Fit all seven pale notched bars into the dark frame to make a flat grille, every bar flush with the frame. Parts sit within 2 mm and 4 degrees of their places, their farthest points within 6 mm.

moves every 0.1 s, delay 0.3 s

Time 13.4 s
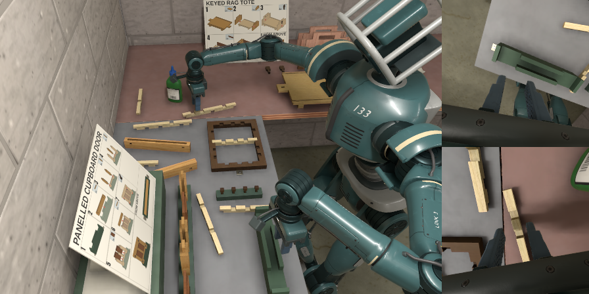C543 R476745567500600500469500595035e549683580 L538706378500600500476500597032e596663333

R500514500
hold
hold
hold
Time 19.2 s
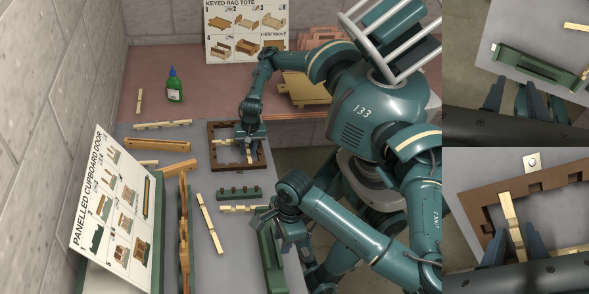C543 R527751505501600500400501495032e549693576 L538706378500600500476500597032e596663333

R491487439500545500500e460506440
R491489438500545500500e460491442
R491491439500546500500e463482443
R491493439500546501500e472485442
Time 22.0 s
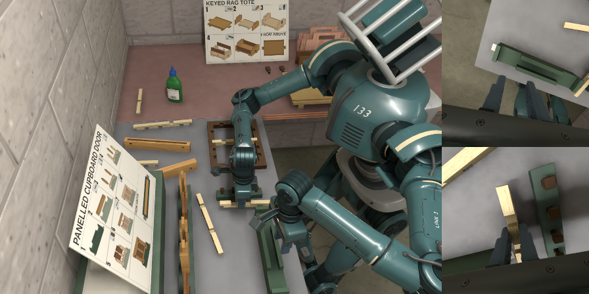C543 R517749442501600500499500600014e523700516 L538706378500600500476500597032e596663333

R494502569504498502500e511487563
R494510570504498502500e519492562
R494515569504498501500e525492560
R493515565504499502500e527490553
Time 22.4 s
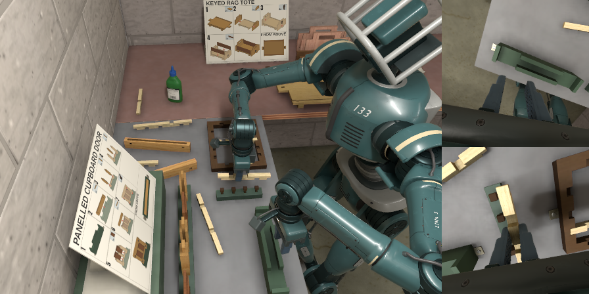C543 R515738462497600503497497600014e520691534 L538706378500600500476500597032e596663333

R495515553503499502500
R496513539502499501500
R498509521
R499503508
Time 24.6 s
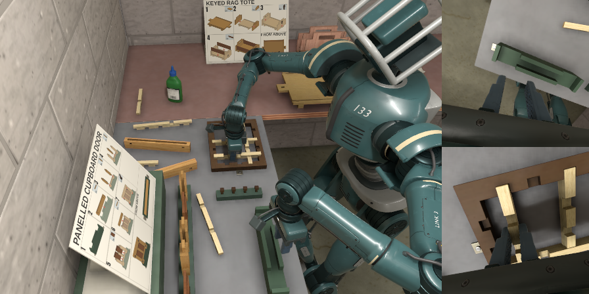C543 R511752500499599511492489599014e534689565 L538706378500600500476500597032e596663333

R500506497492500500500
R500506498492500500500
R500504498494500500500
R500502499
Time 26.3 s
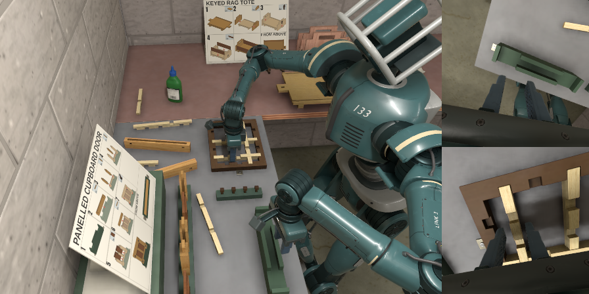C543 R511751500500600500493500600032e537687569 L538706378500600500476500597032e596663333

R483488438497531503500
R484490438496531503504
R484491438496531503500
R484492438496531503500
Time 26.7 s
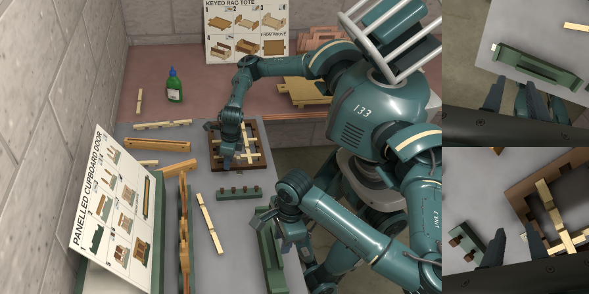C543 R507744482497600499522502597032e527690552 L538706378500600500476500597032e596663333

R484494437495532503500e492500440
R484497438495532503500
R483501439495531503500
R486507448495525503500
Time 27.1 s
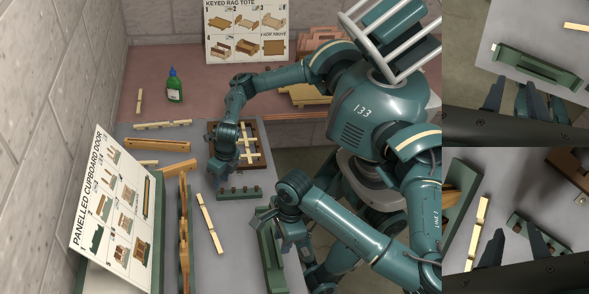C543 R499740453492600497566507575036e520694527 L538706378500600500476500597032e596663333

R490514463496518502500
R494515480497511502500
R496509492
hold
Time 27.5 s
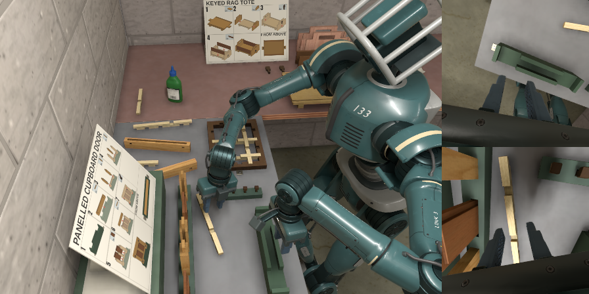C543 R493740429487599496591513540036e521693502 L538706378500600500476500597032e596663333

hold
hold
R500510502
R500520503
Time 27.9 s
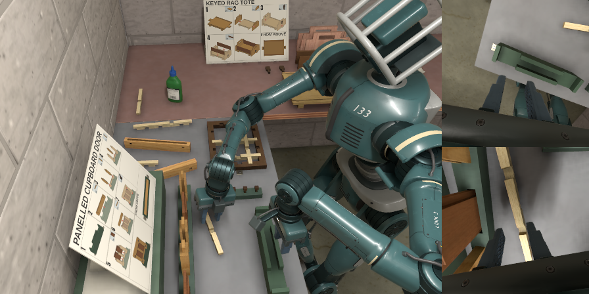C543 R492744423485599495594516531036e523694497 L538706378500600500476500597032e596663333

R500526502499500500500
R499523500499500500464e503506502
R500515500
hold
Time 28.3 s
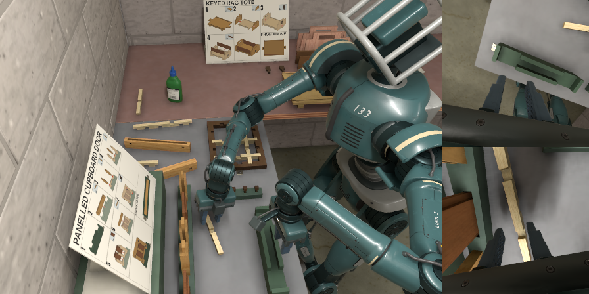C543 R492748424485599495594516531036e524696498 L538706378500600500476500597032e596663333

hold
hold
hold
R500498501
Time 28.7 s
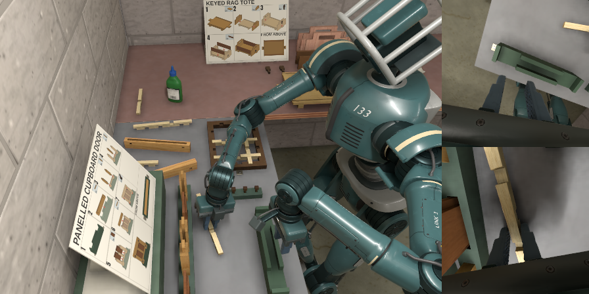C543 R492754424485599494594516531015e524698498 L538706378500600500476500597032e596663333

R501487505
R502474512
R504467529501502500500
R506469548501504499500
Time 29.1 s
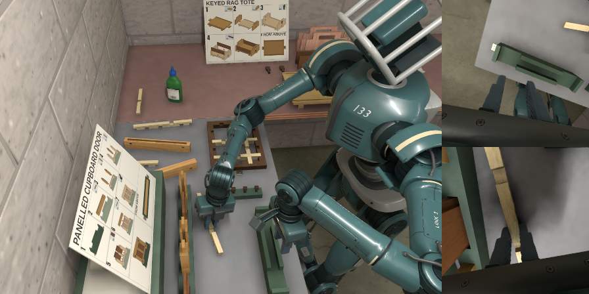C543 R492754424485599494594516531014e524698498 L538706378500600500476500597032e596663333

R508477561501505498500e495499556
R509486567502505498500e500500561
R509494569502505498500e506500562
R509498570502506498500e511500562
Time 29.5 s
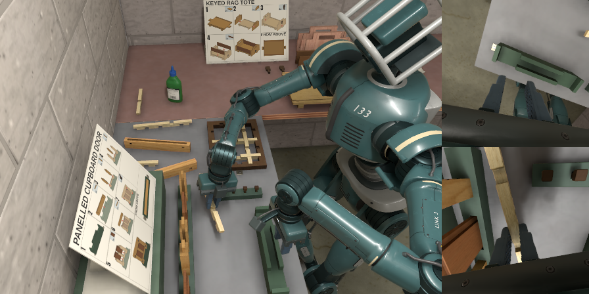C543 R494741438485599495595516527014e521696510 L538706378500600500476500597032e596663333

R510501571502506498500e517498562
R510503570502506498500e522496561
R509504570502505498500e527492560
R509506569502505498500e531488558
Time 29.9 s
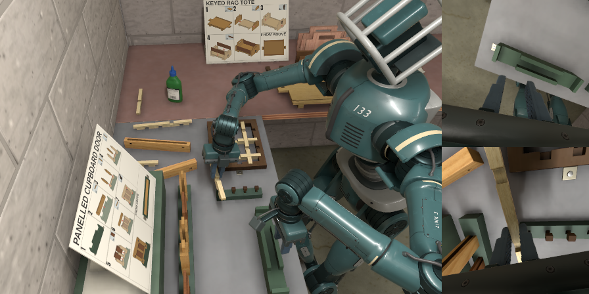C543 R497738467486599498597514520014e523696536 L538706378500600500476500597032e596663333

R509509568502506498500e534484554
R509512564502506498500
R507516551502504499500
R505518535501502499500
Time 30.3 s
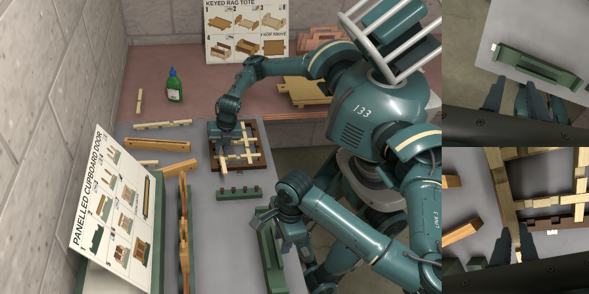C543 R501739496488599501598511513014e533693561 L538706378500600500476500597032e596663333

R502513518
R501505506500501500500
hold
hold
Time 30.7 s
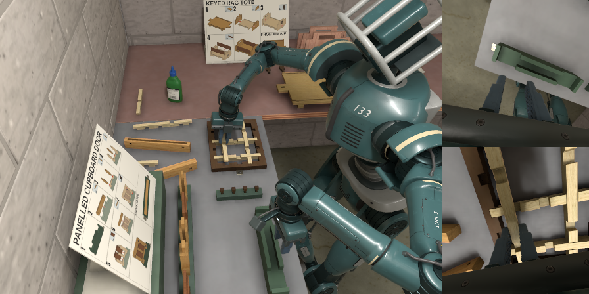C543 R503746515490599504599509508014e546687577 L538706378500600500476500597032e596663333

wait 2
R500505500
R500510500501499499500
R501510499
R500507498
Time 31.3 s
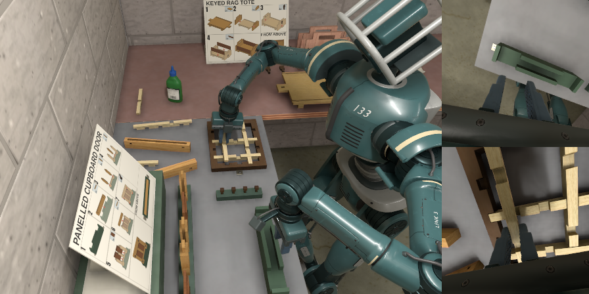C543 R503746515490599504599510508014e547687578 L538706378500600500476500597032e596663333

R500505498499500500500
R500504499497500500500
R500504500496500500500
R500504501497500500500
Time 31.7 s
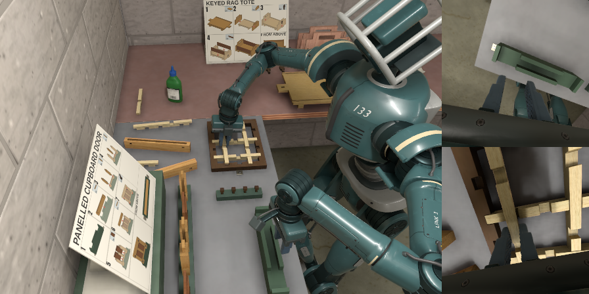C543 R504750515491599505599509509014e547688577 L538706378500600500476500597032e596663333

R502502501
R505501501
R505502501
R503502501500500499500
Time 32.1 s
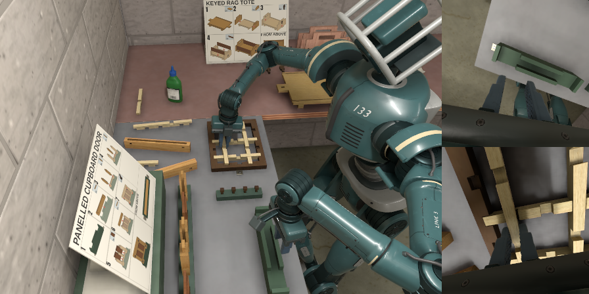C543 R504751515491600500599509508014e548688578 L538706378500600500476500597032e596663333

R503503500500500496500
R502505500500500493500
R501506500501500492500
R500506500501500492500
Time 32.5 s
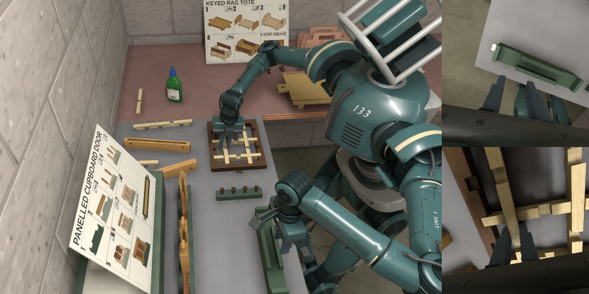C543 R504752515490600499599510508014e549688579 L538706378500600500476500597032e596663333

R500504500
hold
hold
R499502500500500500518
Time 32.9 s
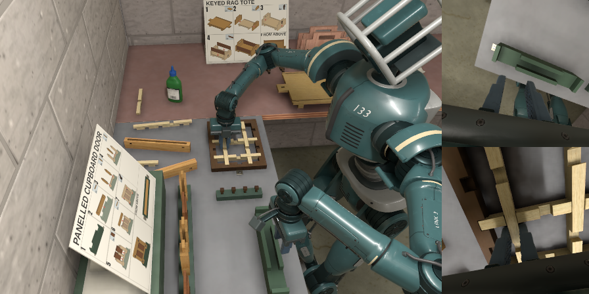C543 R504754515500600500600500508014e547690576 L538706378500600500476500597032e596663333

R499500499
R499487499
R500471500499500501500
R500464501
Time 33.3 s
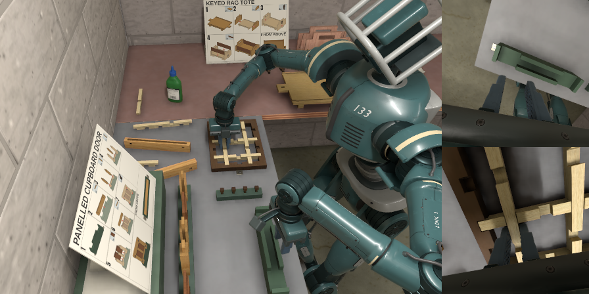C543 R504754515501600501600499508020e546690576 L538706378500600500476500597032e596663333

R500467501
R500479500
hold
hold
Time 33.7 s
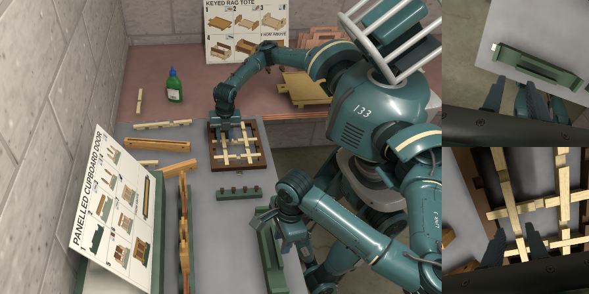C543 R504744515500600500600500508032e546687577 L538706378500600500476500597032e596663333

hold
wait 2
B500497505
B500491513
R500500501 B500484522
